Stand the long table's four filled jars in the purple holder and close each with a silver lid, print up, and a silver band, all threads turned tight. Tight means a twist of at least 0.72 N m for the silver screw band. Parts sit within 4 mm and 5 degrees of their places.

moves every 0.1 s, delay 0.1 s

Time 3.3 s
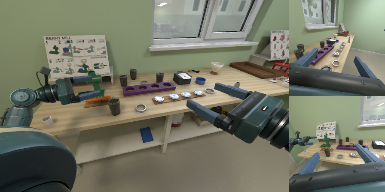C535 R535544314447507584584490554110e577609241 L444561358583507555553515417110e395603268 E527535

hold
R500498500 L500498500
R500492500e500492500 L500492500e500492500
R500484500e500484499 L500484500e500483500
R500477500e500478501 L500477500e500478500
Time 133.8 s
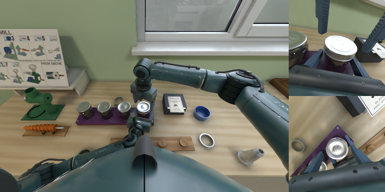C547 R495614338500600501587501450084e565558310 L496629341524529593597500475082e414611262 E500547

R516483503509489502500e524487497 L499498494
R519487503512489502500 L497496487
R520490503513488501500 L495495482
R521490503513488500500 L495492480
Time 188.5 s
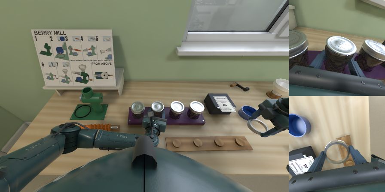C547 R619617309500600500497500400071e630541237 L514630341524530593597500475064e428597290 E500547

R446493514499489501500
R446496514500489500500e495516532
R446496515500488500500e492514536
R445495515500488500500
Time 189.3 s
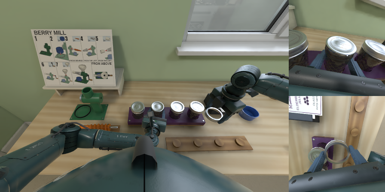C547 R573611322500600500531500405071e623554265 L514630341524530592597500475064e428597290 E500547

R446496514500488500500
R446496514500488500500
R445496514500489501500
R445496514500489501500e461503537
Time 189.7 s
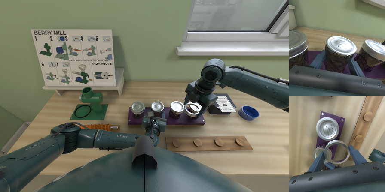C547 R549610328500600499548499412071e610560284 L514630341524530592597500475064e428597290 E500547

R446496514501488500500
R447496514501488500500
R450497513500489500500
R459499511500491501500
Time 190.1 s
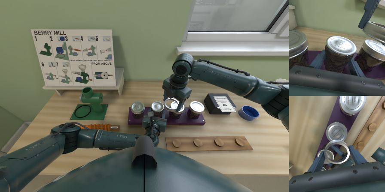C547 R526608334500600500562499422071e592561299 L514630341524530592597500475064e428597290 E500547

R471502507501494501500
R485503504
R495501502500499500500
R500500500
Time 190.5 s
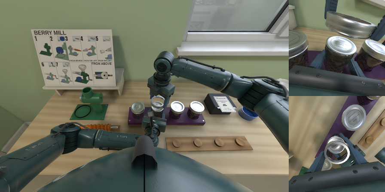C547 R513608338500600500569500428071e580562305 L514630341524530592597500475064e428597290 E500547

hold
hold
hold
R501509502
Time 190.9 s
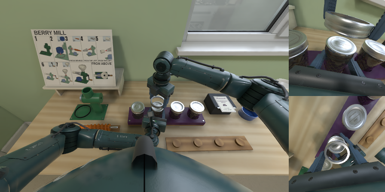C547 R513608338500600500570500428071e580562305 L514630341524530592597500475064e428597290 E500547

R502517503
R502519503
R501517502
R500515501
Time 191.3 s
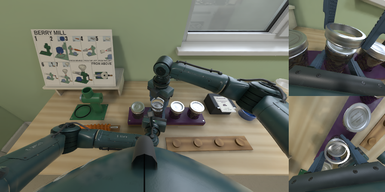C547 R513614339500600500570500428071e580564304 L514630341524530592597500475064e428597290 E500547

R500512500
R500509500
R500506500
R500504500
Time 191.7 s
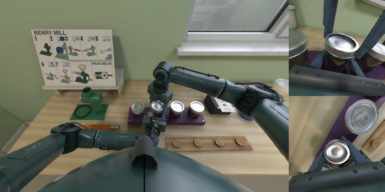C547 R513619339500600500570500428071e580566304 L514630341524530592597500475064e428597290 E500547

hold
hold
R500504500500523500500
R500504500500546500500
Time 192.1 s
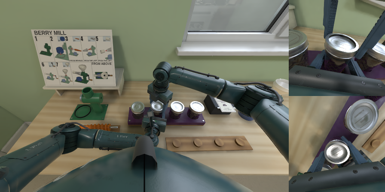C547 R513619339500600500570499428071e580566304 L514630342524530592597500475064e428597290 E500547

R500504500500555500500e500508497
R500504500500556500500
R500504501500556500500
R500504501500556500500
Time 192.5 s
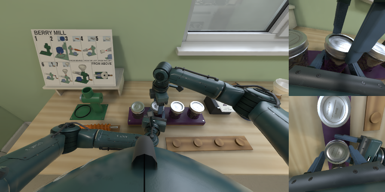C547 R513619339500600500504500400071e579569303 L514630342524530592597499475064e427597290 E500547

R500504501500556500500
R500504501500556500500
R500504501500556500500
R500504502500557500500e497510496
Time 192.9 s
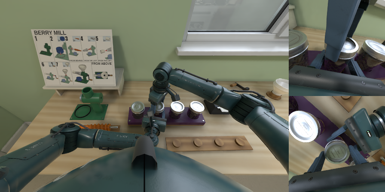C547 R513619339500600500431500428071e578574301 L514630342524530592597499475064e427597290 E500547

R500504502500556500500
R501504502500557500500
R501504502500557500500e496511495
R501504502500556500500e500504498
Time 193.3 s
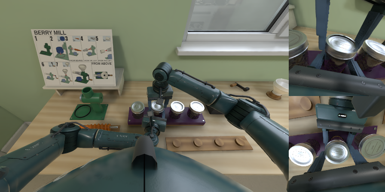C547 R513619339500600500400500501071e576578300 L514630342524530592597500475064e427597290 E500547

R501504502500556500500e499504498 L500500500501500500500
R501504502500557500500e501502498
R501504502500557500500e500503498
R502503502500556500500e498508496
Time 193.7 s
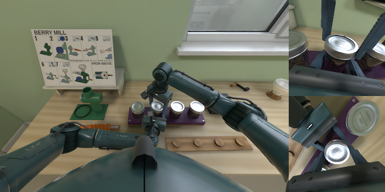C547 R513619339500600500432500574071e575580299 L514630342524530592597500475064e427597290 E500547

R502503502500556500500
R502503501500553500500
R502503501500534500500
R502503501500513500500
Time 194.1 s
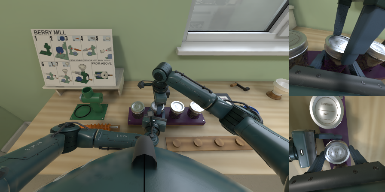C547 R513619339500600500505500600071e573584297 L514630342524530592597500474064e427597290 E500547

R502503501500503500500
hold
R502503501500501500510
hold
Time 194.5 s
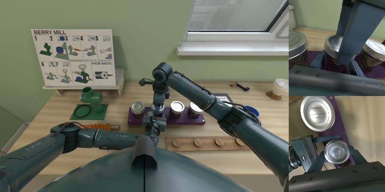C547 R513619339500600500516500599071e572585297 L514630342524530592597500474064e427597290 E500547

hold
L500500500
R500500500501497500500
R500500500501480500500
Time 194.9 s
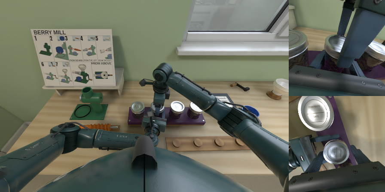C547 R513620339500600500517500599081e572585296 L514630341524529592597500475064e427597290 E500547

R500500500500461500500
R500499500500452500500e508486506
R500499500500451500500
R500500500500451500500
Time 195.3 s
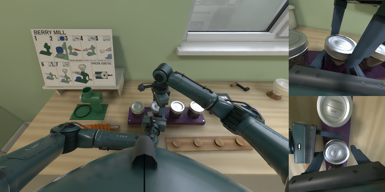C547 R513620339500600500470500595081e574582298 L514630341524529592597500475064e427597290 E500547

R499501500500450500500
R500500500500450500500
R500500500500451500500
R500499500500451500500e505487505
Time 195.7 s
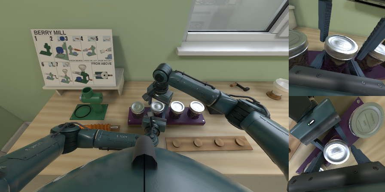C547 R513621339500600500414500551081e577577300 L514630341524529592597500475064e427597290 E500547

R500500500500450500500
R500500500500450500500
R500500499500451500500
R500500500500451500500
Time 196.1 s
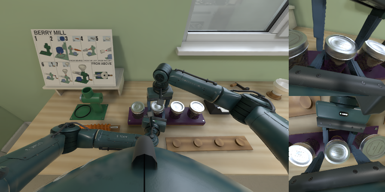C547 R513620339500600500402500480081e578573301 L514630341524529592597500475064e427597290 E500547

R500500500500451500500
R500500500501451500500
R500500500501454500500e503490503
R500500500500471500500
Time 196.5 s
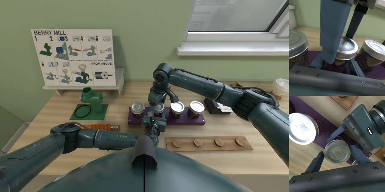C547 R513620339500600500440500420081e579570302 L514630341524529592597500475064e427597290 E500547

R500500500500490500500
R500500500500498500500
R500500500500500500460
R500500500500500500460
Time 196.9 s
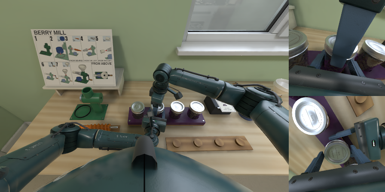C547 R513620339500600500463500407081e580568303 L514630341524529592597500475064e427597290 E500547

R500500500500500500460
R500500501500500500460
R500500501500504500490
R500500501500520500490
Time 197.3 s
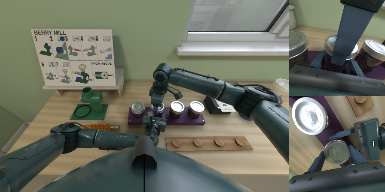C547 R513620339500600500463500407072e580568303 L514630341524530592597500475064e427597290 E500547

R500500501500537500490
R500500501500545500500
R500500501500547500500
R500500501500548500500
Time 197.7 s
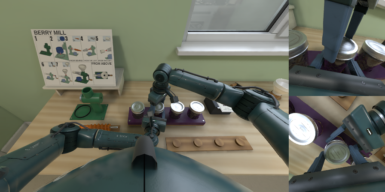C547 R513621339500600500427500432072e579570302 L514630341524530592597500475064e427597290 E500547

R500500501500548500500e498506498
R501500501500548500500
R501500501500547500500
R501500501500548500500
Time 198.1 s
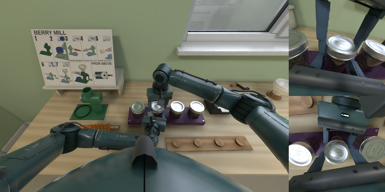C547 R513621339500600500400500494072e578573301 L514630341524530592597500474064e427597290 E500547

R501500501500548500500
R501500501500548500500
R501500501500547500500e497508497
R501500501500545500500
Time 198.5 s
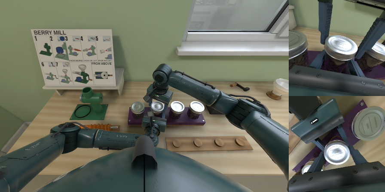C547 R513621339500600500419500559072e576578299 L514630341524530592597500474064e427597290 E500547

R501500501500540500500
R501500501500525500500
R500500501500511500500
hold
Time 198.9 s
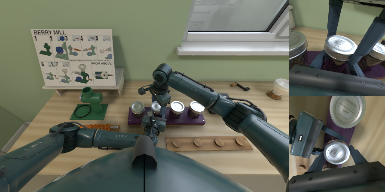C547 R513621339501600500458500591072e575581298 L514630341527529592596500472064e426596290 E500547

hold
R500500501500504501500
hold
hold
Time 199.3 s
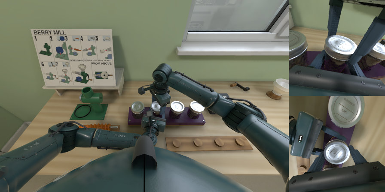C547 R513621339501600500459500591071e575581298 L514630341527530592596500471064e426596290 E500547

R499500500500504501513
hold
R500500500
R500500500
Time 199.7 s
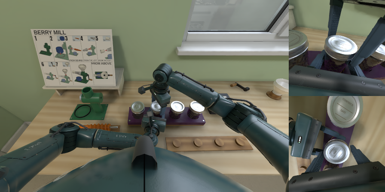C547 R513621339500600500461500592084e575581298 L514630341524529592597500475064e427597290 E500547

hold
hold
hold
hold
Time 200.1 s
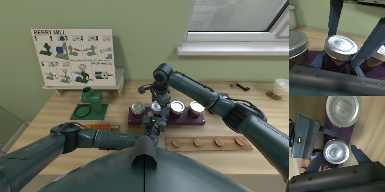C547 R513621339500600500462500593084e575581298 L514630341524529593597500475064e427597290 E500547

L500500500500500500518
hold
hold
hold
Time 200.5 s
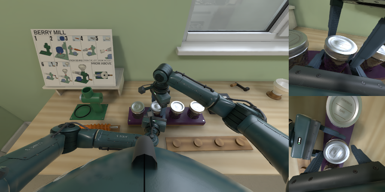C547 R513621339500600500462500593084e575581298 L514630341524529592597500475074e427597290 E500547

hold
hold
R500495500e502494503 L500499497
R500485500e504485507 L498497491
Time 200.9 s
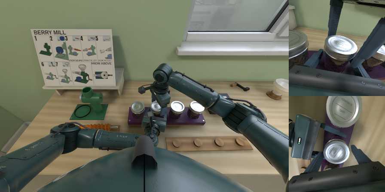C547 R513621339500600500462500593084e575581298 L514630341524529593597500475082e427597290 E500547

R500474500e506475511 L496495485
R500464500e508464515 L495494481
R500456500e509455516 L495491478
R500450500e507450515 L495486478
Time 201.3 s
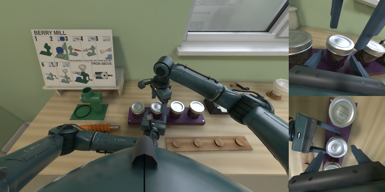C547 R513611339500600500462500593084e578571302 L512628336524530592597500475082e425598289 E500547

R500453500e505452511 L495479481
R500461500e503459507 L496473485
R500475500e502475503 L498472490
R500489500 L499476493
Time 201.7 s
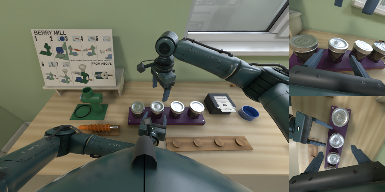C547 R513591339500600500462500593084e580552307 L510620327524530592597500475082e423598288 E500547

L499484496
hold
L500498500
hold
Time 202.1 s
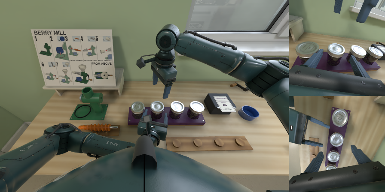C547 R513589339500600500462500593084e580549308 L510613325524530592597500475082e423597289 E500547

hold
hold
hold
hold
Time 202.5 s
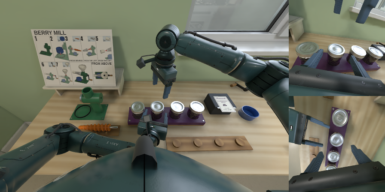C547 R513589339500600500462500593084e580549308 L510612325524529592597500475082e423597289 E500547

hold
hold
hold
hold
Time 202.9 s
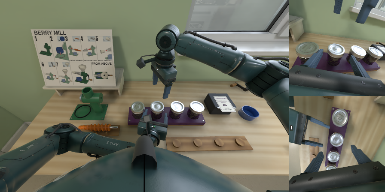C547 R513589339500600500462500593084e580549308 L510612325524529593597500475082e423597289 E500547

hold
hold
hold
hold
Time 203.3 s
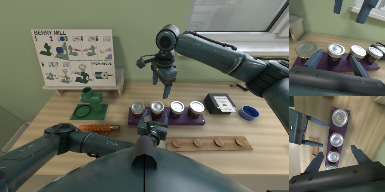C547 R513589339500600500462500593084e580549308 L510612325524529592597500475082e423597289 E500547

hold
hold
hold
hold
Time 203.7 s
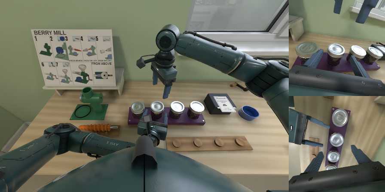C547 R513589339500600500462500593084e580549308 L510612325524529592597500475082e423597289 E500547

done
